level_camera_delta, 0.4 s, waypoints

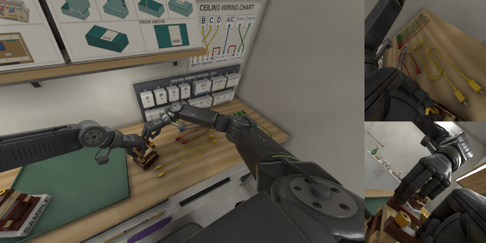R -163 456 347, -48 80 -36, -64 -60 -49, 0, tips 17 37 67, 14 41 105, 5 37 62, -9 33 56, -18 32 50. L -178 449 271, 0 100 0, -87 0 -49, 7, tips 17 -28 104, 17 -50 105, 5 -46 105, -9 -36 47, -18 -35 42. Base. Head -25 44. Camera 572, 0 69 72, 100 0 0

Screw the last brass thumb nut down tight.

R500516500500500498500t500500500i505477487m500499500r500500500l500500500 L500500501500523500493t493469484i499519491m499514492r500501500l500500500 B500499500
